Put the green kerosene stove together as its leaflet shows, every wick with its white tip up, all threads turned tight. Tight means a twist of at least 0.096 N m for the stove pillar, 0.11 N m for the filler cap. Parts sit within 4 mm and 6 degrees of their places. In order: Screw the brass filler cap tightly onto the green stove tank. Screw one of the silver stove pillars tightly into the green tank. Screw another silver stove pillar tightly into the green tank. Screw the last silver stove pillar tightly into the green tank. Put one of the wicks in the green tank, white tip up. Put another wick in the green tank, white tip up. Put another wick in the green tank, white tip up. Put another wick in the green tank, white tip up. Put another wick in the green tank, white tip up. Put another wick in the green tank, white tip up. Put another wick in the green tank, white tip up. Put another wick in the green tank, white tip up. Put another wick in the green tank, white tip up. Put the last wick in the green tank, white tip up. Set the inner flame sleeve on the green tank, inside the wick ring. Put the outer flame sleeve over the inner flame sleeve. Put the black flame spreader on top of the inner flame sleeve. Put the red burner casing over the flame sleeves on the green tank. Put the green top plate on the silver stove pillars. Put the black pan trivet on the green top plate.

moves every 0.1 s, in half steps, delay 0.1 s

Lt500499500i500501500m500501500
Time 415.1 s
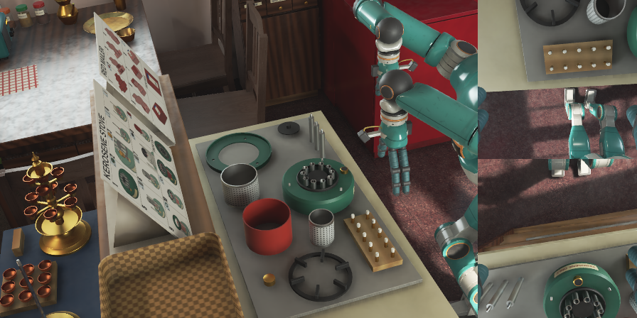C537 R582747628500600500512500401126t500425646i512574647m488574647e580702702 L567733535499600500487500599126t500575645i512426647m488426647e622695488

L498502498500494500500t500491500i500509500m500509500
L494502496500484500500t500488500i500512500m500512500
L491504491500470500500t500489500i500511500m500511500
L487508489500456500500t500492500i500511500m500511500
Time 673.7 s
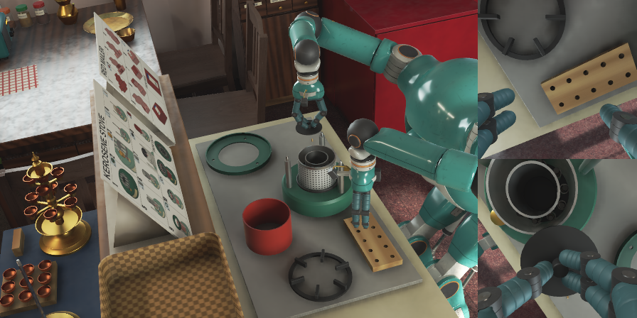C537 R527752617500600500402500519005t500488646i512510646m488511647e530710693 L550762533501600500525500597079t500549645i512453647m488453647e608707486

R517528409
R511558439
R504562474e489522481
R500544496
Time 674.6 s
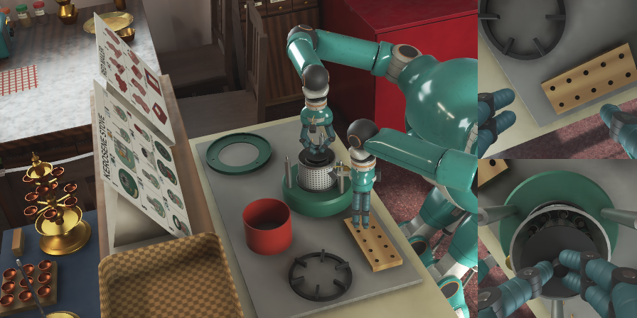C537 R529765606500600500402500519005t500488646i512510646m488511647e526714680 L550762533501600500525500597079t500549645i512453647m488453647e608707486

R500508500
R500510500
R500510500
R500512500
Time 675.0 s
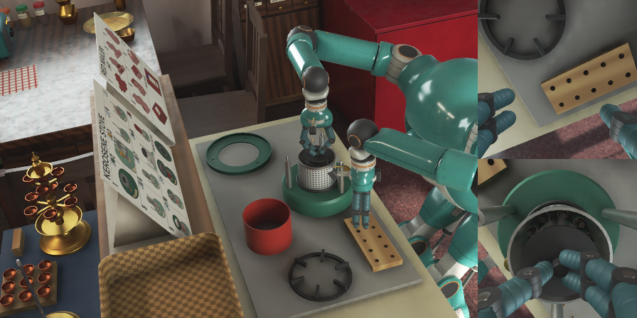C537 R529767606500600500402500519005t500488646i512510646m488511647e525715680 L550763533501600500525500597079t500549645i512453647m488453647e608707486

R500512500
R500510502
R500506502
R500500500
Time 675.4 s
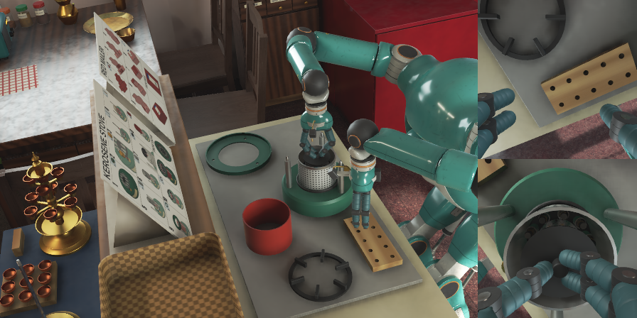C537 R529769606500600500402500519005t500488646i512510646m488511647e525716680 L550762533501600500525500597079t500549645i512453647m488453647e608707486

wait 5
Ri500498500m500495498
Rt500502499i500499500m500498499 L500494500
R500498500t500499500i500500499m500501500 L500488500
Rt500498500i500502500m500502500 L500484500
R500494500t500497500i500503500m500503500 L500486500
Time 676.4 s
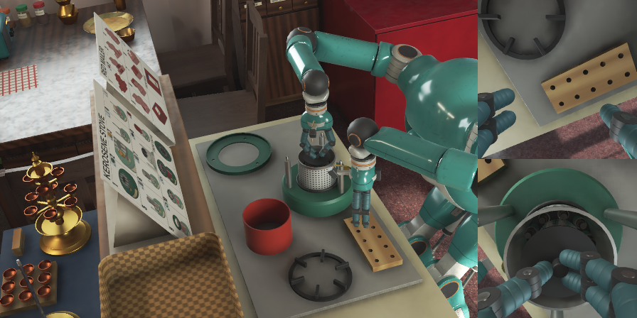C537 R529769606500600500402500519007t500487646i512511646m488512647e525716680 L550761533501600500525500597079t500549645i512453647m488453647e608706486

R500482500t500496500i500504500m500504500 L500492500
R500468500t500495500i500506500m500506500
R500462500
R500464500m500503500
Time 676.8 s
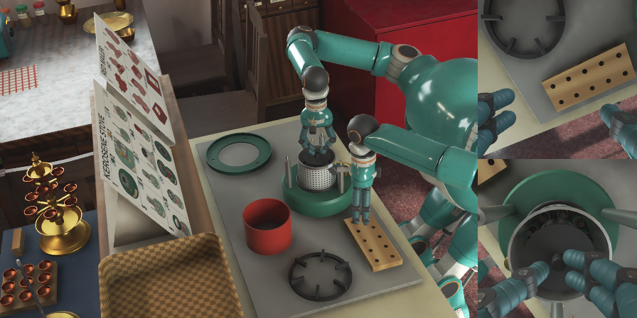C537 R529763606500600500402500519018t500481646i512516646m488518647e526713680 L550759533501600500525500597079t500549645i512453647m488453647e608706486

R500478500m500501499
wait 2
R500500500
hold
B500497500
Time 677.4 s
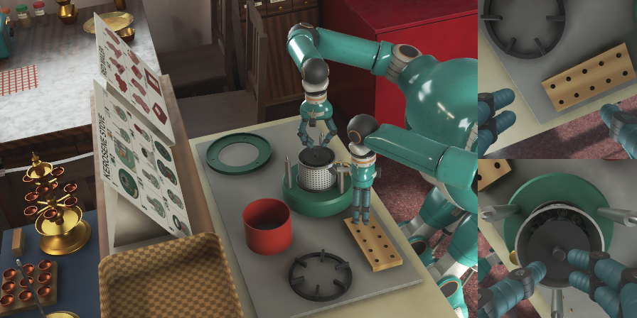C537 R529760606500600500402500519020t500481646i512518646m488518646e526712680 L550759533501600500525500597079t500549645i512453647m488453647e608706486

B501492500
B502486500
R498500504 L498498504 B502481500
B502476500
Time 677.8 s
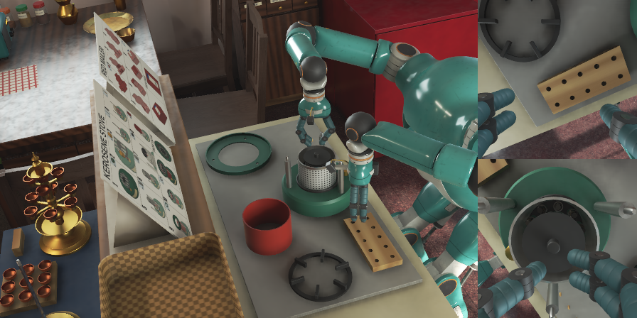C537 R527760611500600500402500519020t500481646i512518646m488518646e524712685 L548759538501600500525500597079t500549645i512452647m488453647e606706492

B502472500
B503469499
B504467499
B504465500
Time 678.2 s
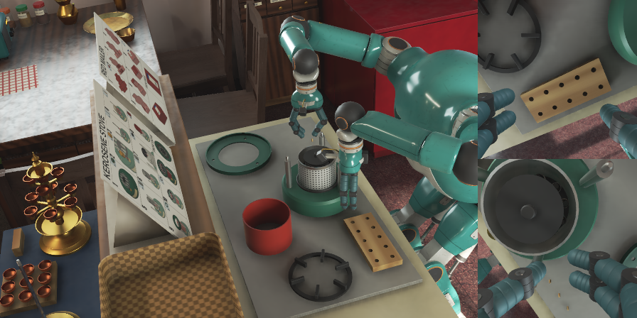C537 R522760626500600500402500519020t500481646i512518646m488518646e520712698 L542759553501600500525500597079t500549645i512453647m488453647e601706504

B503464500
B503465500
B503467500
B503469500
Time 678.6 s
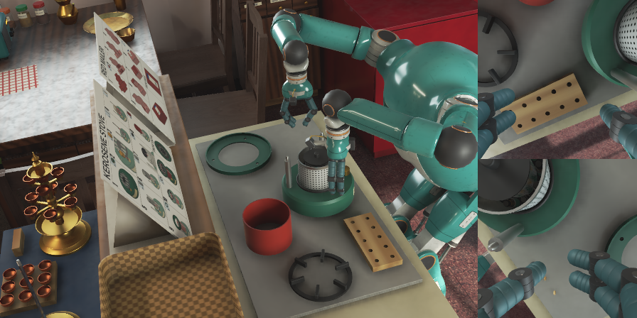C537 R517760639500600500402500519020t500481646i512518646m488518646e514712712 L537759566501600500525500597079t500549645i512453647m488453647e595706519

B503472499
B503476499
B502480500
B501485500
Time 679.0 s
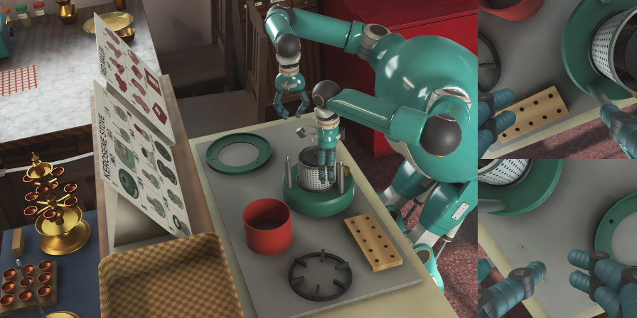C537 R512760650500600500402500519020t500481646i512518646m488518646e510712723 L533759577501600500525500597079t500549645i512453647m488453647e591706529

B501490500
hold
hold
hold
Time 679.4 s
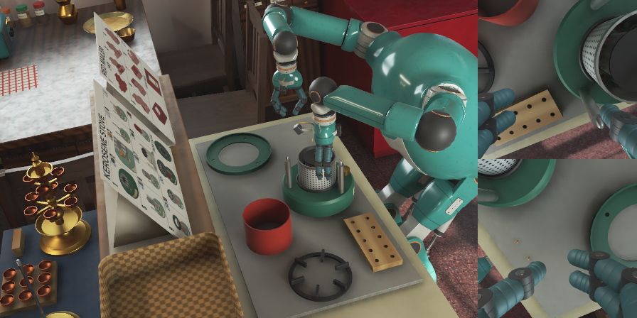C537 R512760652500600500402500519020t500481646i512518646m488518646e509712725 L532759578501600500525500597079t500549645i512452647m488453647e590706532

hold
hold
hold
hold
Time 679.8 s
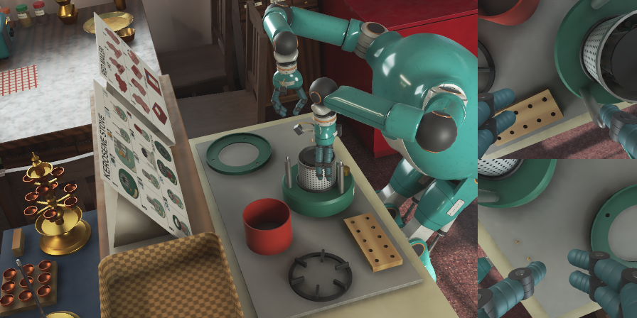C537 R512760651500600500402500519020t500481646i512518646m488518646e509712725 L532759578501600500525500597079t500549645i512453647m488453647e590706532

hold
Lt500502500i500497500m500497500
Lt500515499i500484499m500484499
Lt500534494i500468495m500470495
Lt500542486i500454485m500456486
Lt500535483i500464485m500461483
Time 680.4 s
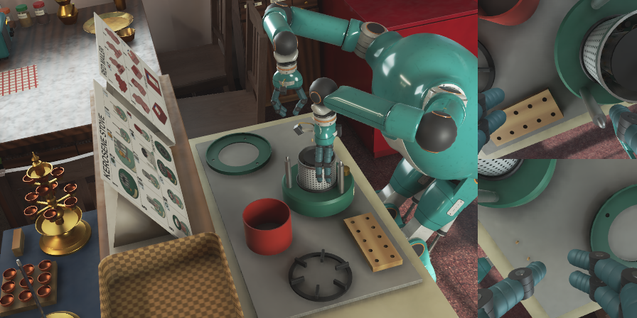C537 R512760651500600500402500519020t500481646i512518646m488518646e509712725 L532759578501600500525500597125t500573643i512429645m488431645e590706532

Lt500521486i500477487m500475486
Lt500511492i500490492m500489492
Lt500506494i500495496
hold
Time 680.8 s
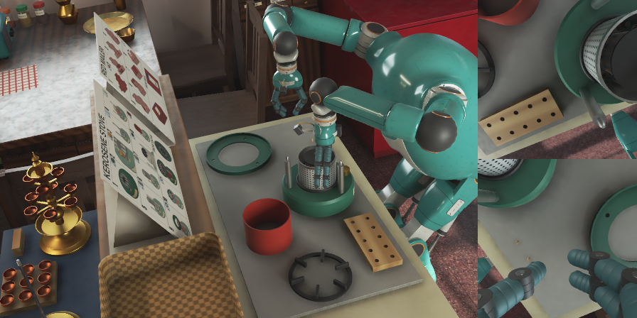C537 R512760651500600500402500519020t500481646i512518646m488518646e509712725 L532759578501600500525500597126t500601627i512399630m488400630e590706532

R499500508 L490504497500504500500t500493506i500508505m500509505
R498502524 L473514490500510500500t500488510i500513509m500512508
R497506546 L447526482500520500500t500489509i500513508m500506503
R495510572 L420536474500530500500i500504502m500504503
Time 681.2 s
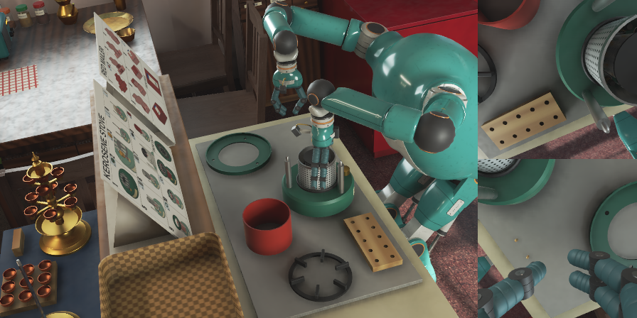C537 R512761655500600500402500519020t500481646i512518646m488518646e510713731 L528761577501600500530500595126t500594633i512407635m488408635e586707533

R495510590 L404544469500534502500t500497502i500503501m500503502
R495510594 L398546466500536502500i500503502e438522525
R496508582 L398546464500538502500i500502501e435522531
R497506562 L396548464500538502500t500498502m500503502e433532535
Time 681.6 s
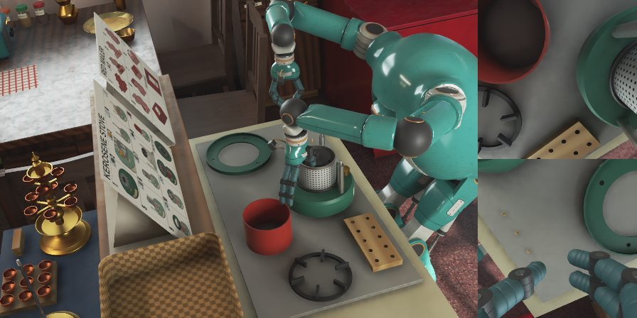C537 R511763674500600500402500519020t500481646i512518646m488518646e516715750 L507771570501600500554499584126t500589636i512412638m488411637e572713538

R497504536 L408544467500534502500t500500501m500501500e437530537
R499502514 L432532475500526502500
R500500502 L457518485500516502500
L480508494500508502500m500499500
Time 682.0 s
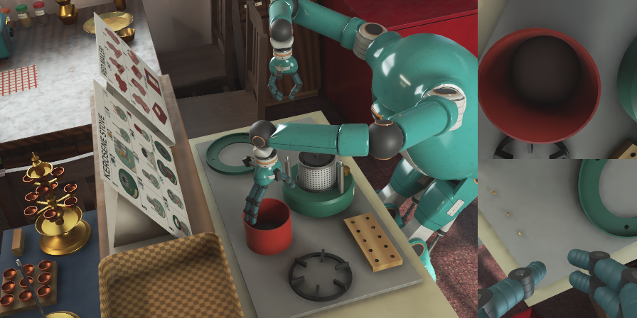C537 R510763681500600500402500519020t500481646i512518646m488518646e519716754 L489779563501600500572499569126t500589637i512413638m488413638e561718545

hold
hold
hold
L498500496
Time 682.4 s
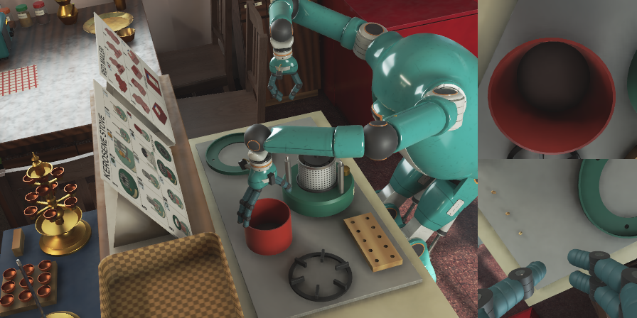C537 R510764681500600500402500519020t500481646i512518646m488518646e519716754 L488780563500600500573500568126t500589637i512413638m488412638e561718545

L499504492
L499518492
L498530494
L498536498
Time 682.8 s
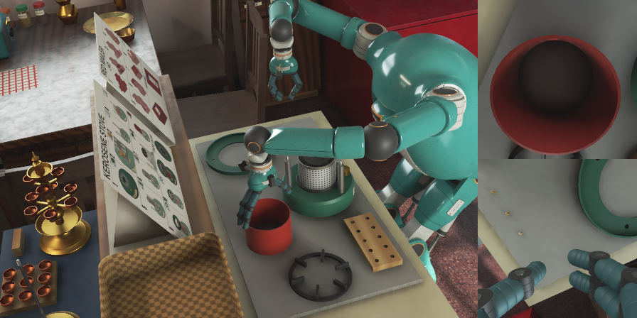C537 R510763681500600500402500519020t500481646i512518646m488518646e519716754 L488782561500600500573500568126t500589637i512413638m488412638e561720545

L500534500
L500520500
L500506500
hold
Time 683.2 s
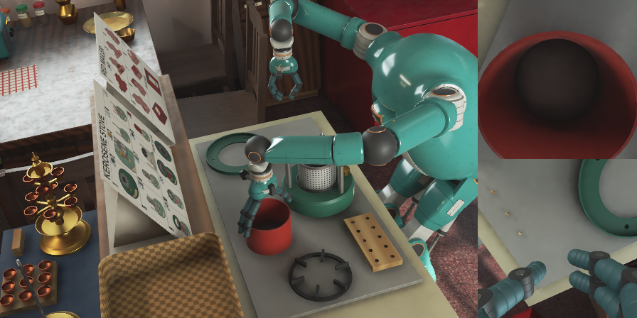C537 R510763681500600500402500519020t500481646i512518646m488518646e519716754 L488788561500600500573500568126t500589637i512413638m488412638e560722545

hold
Lt500491505i500502502m500505503
Lt500483508i500510507m500513508
Li500511507m500513508
Lt500491504i500512507m500512506
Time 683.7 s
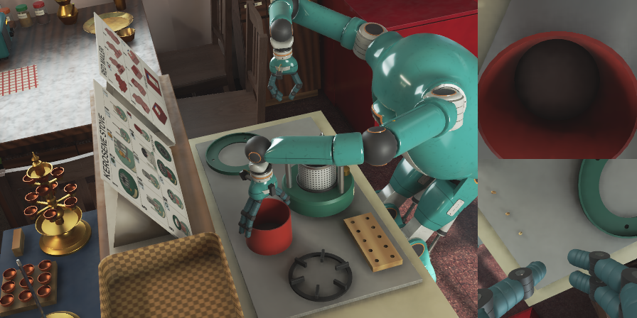C537 R510763681500600500402500519020t500481646i512518646m488518646e519716754 L488788561500600500573500568126t500576644i512419643m488421644e560722545

Lt500507497i500511504m500512503
Li500499499m500501500
Lt500495502i500502501m500503502
Lt500483506i500510503m500511504
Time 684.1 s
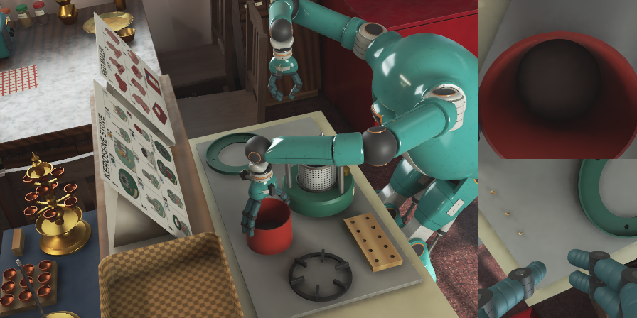C537 R510763681500600500402500519020t500481646i512518646m488518646e519716754 L488788561500600500573500568126t500579643i512425645m488426646e560722545

L500496500t500469509i500525507m500526505
L500476500m500526505
L500446500t500470508i500524505m500526504
L500408500i500522505
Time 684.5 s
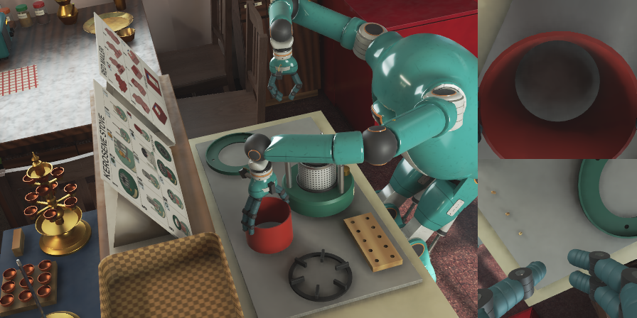C537 R510764681500600500402500519020t500481646i512518646m488518646e519716754 L488782561500600500573500568126t500577644i512429647m488430647e561720545

L500384502m500524504
L502374504
L507376511e504448522
L528390532e515448513
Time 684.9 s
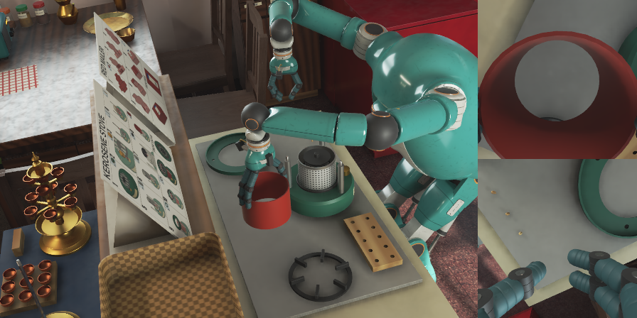C537 R510763681500600500402500519020t500481646i512518646m488518646e519715754 L489756562500600500573500568126t500577644i512429647m488430646e561710549

L548408554e524450504
L567438573e535460491
L578462586
L581474590500500500500
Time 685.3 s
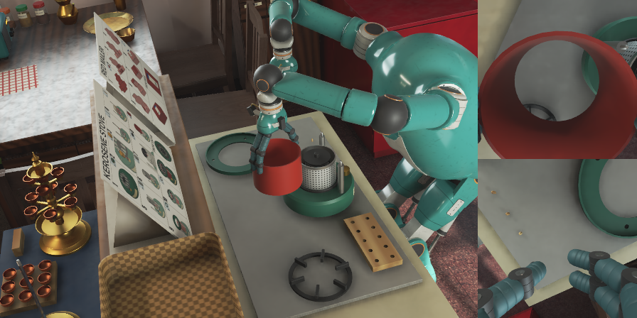C537 R510763681500600500402500519020t500481646i512518646m488518646e519715754 L504741580500600500573500568126t500577644i512429647m488430646e568701547

L583478593
L583478595e520474504
L581484592e513472509
L570514580e506484506
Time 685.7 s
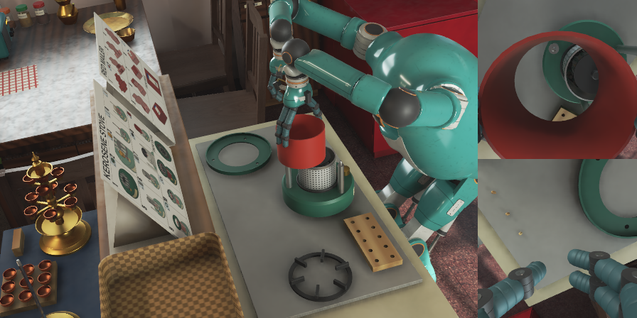C537 R510764681500600500402500519020t500481646i512518646m488518646e519716754 L520737598499600500573501568126t500577644i512429647m488430646e573696547

L557546567
L533572537
L511578513t500471508m500525504
L500578502
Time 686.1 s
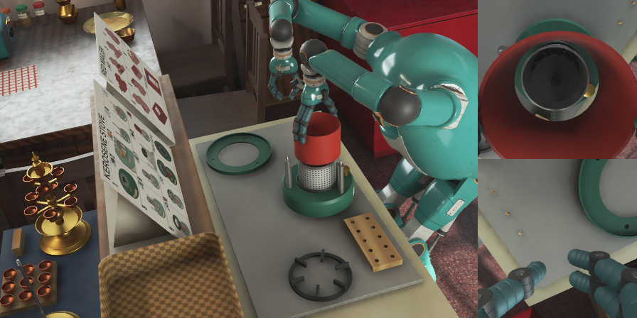C537 R510764681500600500402500519020t500481646i512518646m488518646e519715754 L528751607500600500573500568126t500577644i512429647m488430646e572698546

L498570500e490524493
L500560500500500500500e494516496
L500550500
L500528500
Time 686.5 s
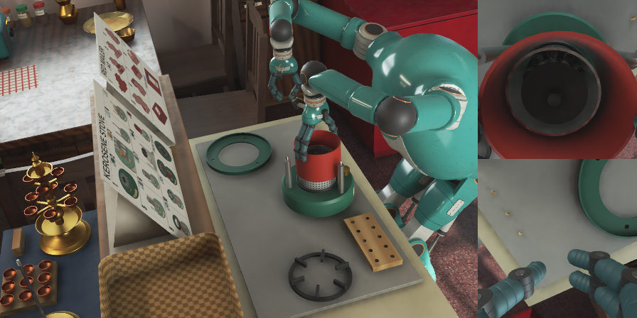C537 R510764681500600500402500519020t500481646i512518646m488518646e519716754 L528765607500600500573500568126t500577644i512429647m488430646e570703545

hold
hold
hold
L498500500
L494504498
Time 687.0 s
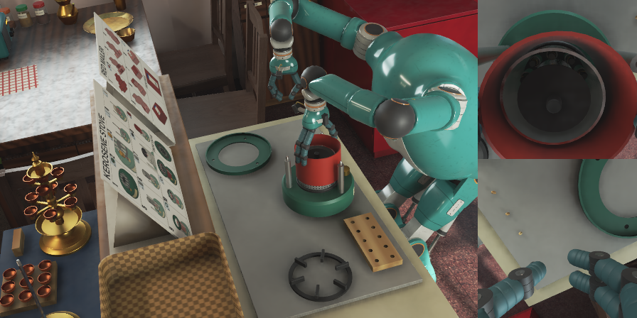C537 R510763681500600500402500519020t500481646i512518646m488518646e519716754 L528766607500600500573500568126t500577644i512429647m488430646e570703545

L494506498
L496508498
L500510500
L502510500
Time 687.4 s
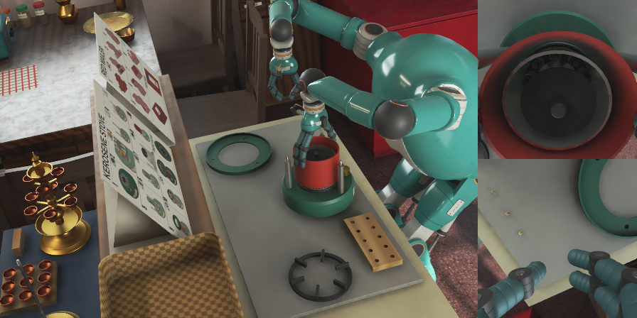C537 R510764681500600500402500519020t500481646i512518646m488518646e519716754 L527768606500600500573500568126t500577644i512429647m488430646e569704544

L500510500
L500510500i500520504m500526504
L500510498
L500508496
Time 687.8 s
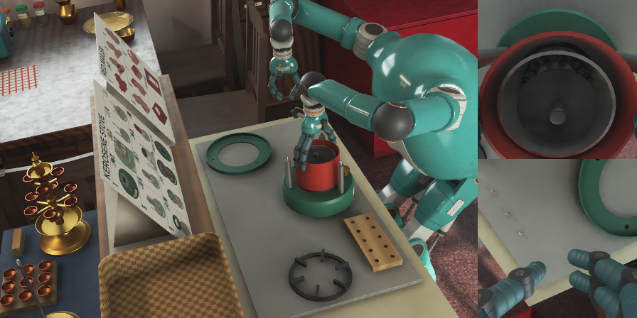C537 R510764681500600500402500519020t500481646i512518646m488518646e519716754 L527770606500600500573500568126t500577644i512430647m488430646e569706544

L500508496
L500510496
L500508496
L500498500
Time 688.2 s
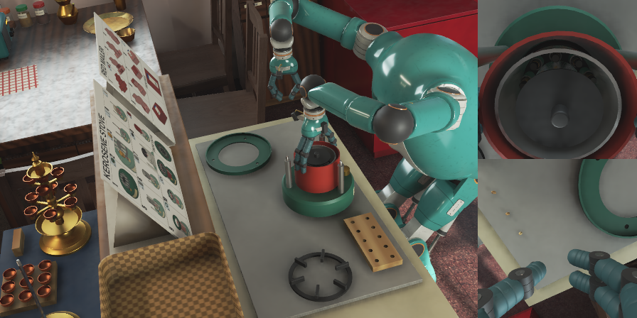C537 R510763681500600500402500519020t500481646i512518646m488518646e519716754 L527772606500600501573499568126t500578644i512430646m488431646e569706543

hold
hold
hold
hold
Lt500472507
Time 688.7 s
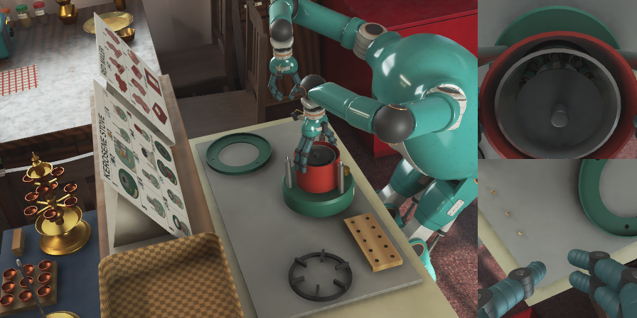C537 R510763681500600500402500519020t500481646i512518646m488518646e519716754 L527772606500600500573500568126t500580643i512428646m488429646e569706544

Lt500482506i500512503m500517504
Lt500496502i500503501m500504501
L500498500t500501500i500499500m500499500
L500496500t500501499i500498500m500498500
Lt500502499i500497500m500497500
L500496500t500504497i500494498m500494498
L500494500t500510493i500487493m500486493
L500486500t500506496
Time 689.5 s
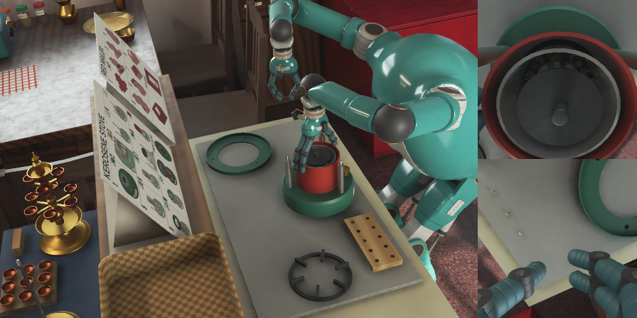C537 R510763681500600500402500519020t500481646i512518646m488518646e519716754 L527771606500600500573500568126t500583641i512423645m488424645e569706544

L500476500t500503498i500493495m500492495
L500468500m500497498
L500470500t500499500
L500484500
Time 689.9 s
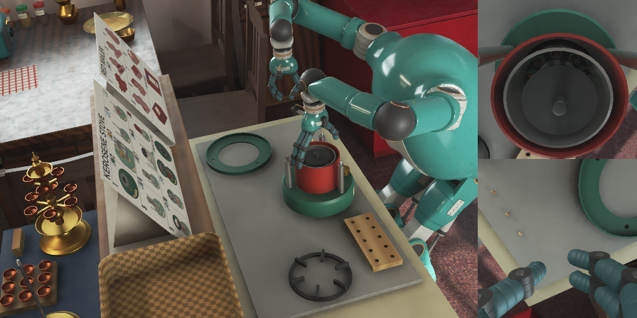C537 R510763681500600500402500519020t500481646i512518646m488518646e519716754 L527765606500600500573500568126t500588638i512415639m488414639e570704544

hold
hold
R484512505500482500500t500503499i500499500m500499500 L498490502500496500500m500501501
R465524509500460500500 L494480504500492500500t500492506i500508506m500510506
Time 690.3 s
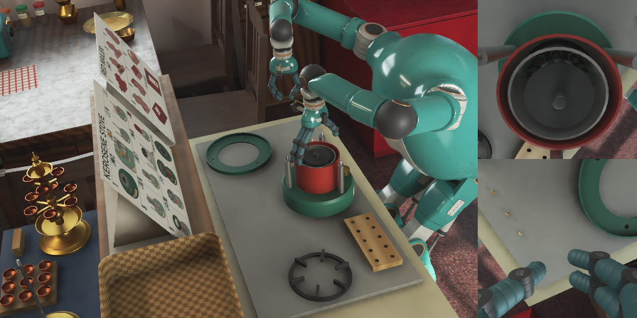C537 R510764681500600500402500517020t500481646i512518646m488518646e518716754 L527764606500600500573500569126t500587638i512414639m488414639e570703544

R445538516500440500500t500505498i500498499m500497499 L481474513500486500500t500490507i500510507m500512507
R428550519500422500500t500500501i500501500m500501500 L468472522500480500500t500489507i500511507m500512506
R422556520500412500500t500502500i500498500m500498500 L454482529500476500500t500488503i500513503m500511503
R422556520500410500500t500502500i500498500m500498500e494528500 L443496536500476500500t500490501i500514501m500510501e460490547
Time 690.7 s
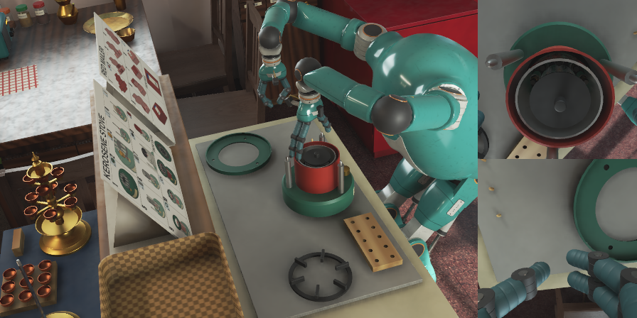C537 R497773684501600500405501468016t500484645i512517646m488517646e517724756 L522758609500600500564500577126t500577645i512424646m488426646e565701550

R422556522500410502500t500501500i500501501m500501501 L439504537500478500500t500494500i500512500m500513500
R422556522500410502500t500503499i500499500m500498500 L439508537500478500500i500512500m500512500
R422556520500410502500t500499500 L441512538500478500500t500496500i500512500m500512500
R420554520500408502500t500502500 L441514538500480500500t500491500i500512500m500512500
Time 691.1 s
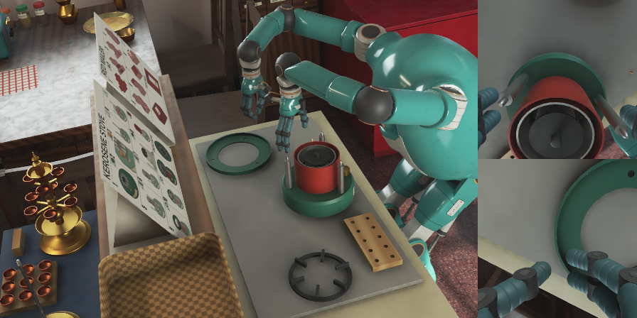C537 R479786689501600500446500416013t500486645i512516646m488516646e515731754 L509759617500600500549500587110t500568646i512441647m488442647e556701561

R422554520502408500500t500503499i500497499m500498499e484526475 L439514537500480502500t500490500i500512500m500512500
R426552520502414500500t500498501i500499501m500500501e486524475 L439512537500478502500t500490500i500512500m500512500
R441544516500430502500t500497501i500500501m500500501e488520477 L439512537500478502500t500491500i500512500m500512500
R459532511500450502500 L439514537500480500500t500491500i500512500m500512500
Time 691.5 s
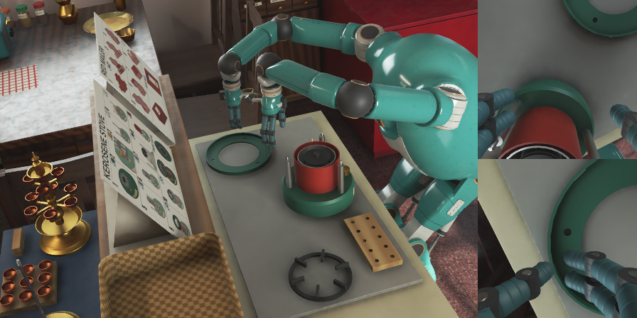C537 R463798694501600500508500400011t500486645i512514646m488515646e512736749 L495762626500600500534500594083t500556646i512456647m488456647e547704575

R477514506500474502500 L441512538500480500500t500490500i500512500m500512500
L441516536500478502500t500490500i500512500m500512500
R500498500500498502500 L443522536500478502500t500490500i500512500m500512500
L447532534500476502500t500490500i500512500m500512500
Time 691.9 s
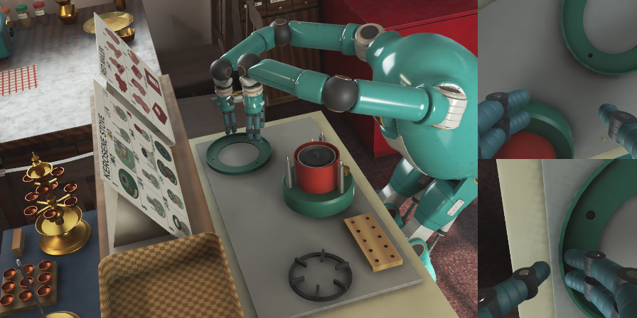C537 R459800695500600500525500403013t500485646i512515647m488515647e511737747 L482765634500600500519500598057t500545646i512470647m488470647e541710590

L456546529498474502500t500489500i500512500m500512500
L464554521498474502500t500488500i500507500m500505500
L477564512500474500500t500488500i500505500m500506500
L487568507502476500500t500487500i500504500m500504500
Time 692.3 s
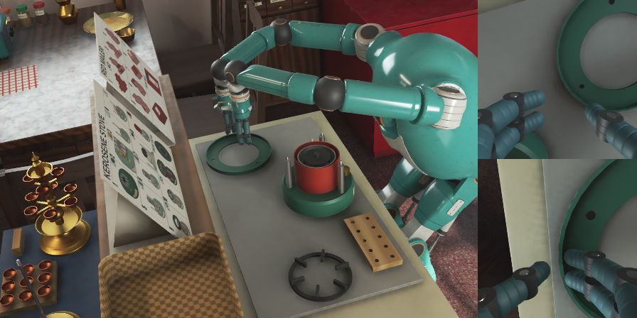C537 R459800695500600500525500403013t500485646i512515647m488515647e511737748 L473776640500600499499501600032t500531646i512482647m488481647e537719602

L494572504500478502500t500487500
L498570500500480502500t500496499i500504499m500504499
L502564500500482500500t500491496i500509497m500509497
L500556500500484500500t500496499i500502499m500502499
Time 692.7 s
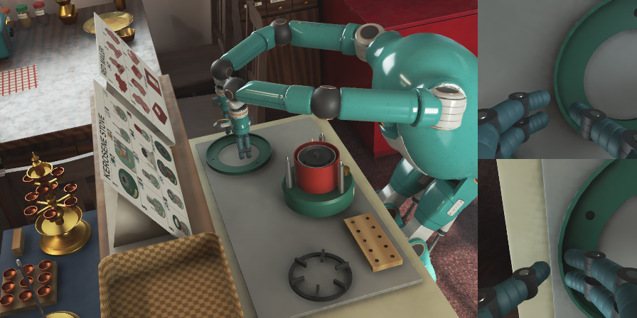C537 R459800695500600500525500403013t500485646i512515647m488515647e511737748 L472791640500600500483500599016t500519645i512486646m488486646e536727601

L500542500500488500500t500492498i500503499m500504499
L500526500500492500500t500490497i500505498m500505498
L500512500t500502502i500496502m500496502
Lm500494502
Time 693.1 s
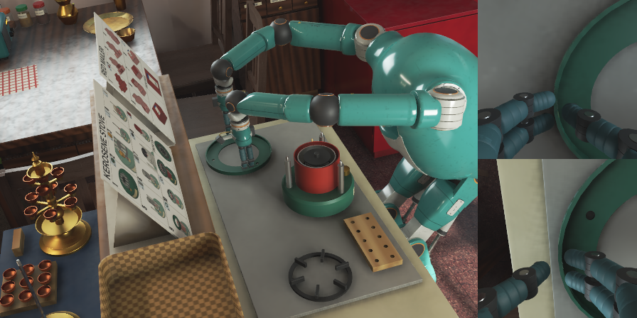C537 R459800695500600500525500403013t500485646i512515647m488515647e511737748 L472799640501600500475500597000t500509642i512492644m488492644e535730602

Lt500506503i500494502
hold
R500500498
R500504498498500498500 L500500496
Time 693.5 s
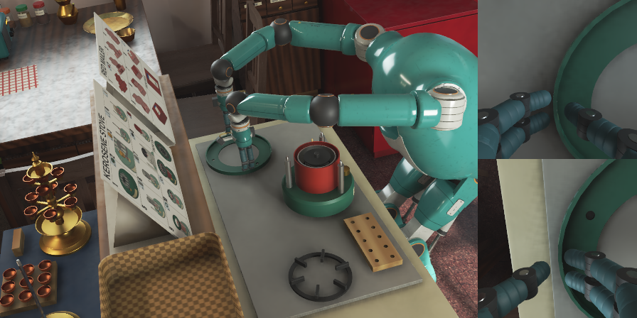C537 R459800695500600500525500403013t500485646i512515647m488515647e511737748 L472799640500600500475500597012t500515646i512486647m488486647e535730602

R500510496494500498500 L500504494502500502500
R500518498492500499500 L500514494506500502500
R500524500492500499500 L500522494510500503500
R500524502492500497500 L500526496510500503500
